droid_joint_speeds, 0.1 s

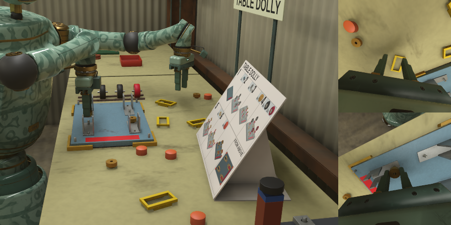R joints 109 25 -87 118 -123 113 -145, 426 -60 70, 0 0 -100, -34 94 0, 27. L joints 96 41 -64 75 128 -136 -111, 622 309 80, 0 0 -100, -21 -98 0, 39. Torso joints 188. Base. Camera 1071 -1131 495, -31 89 -33, 94 33 2

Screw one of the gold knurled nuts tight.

[0.00, 0.00, 0.00, -0.01, 0.00, 0.00, 0.00, 0.85, -0.12, 0.05, 0.31, -0.63, -0.38, 0.03, -0.80, 0.65, 0.000, 0.000, 0.000, 0.00]
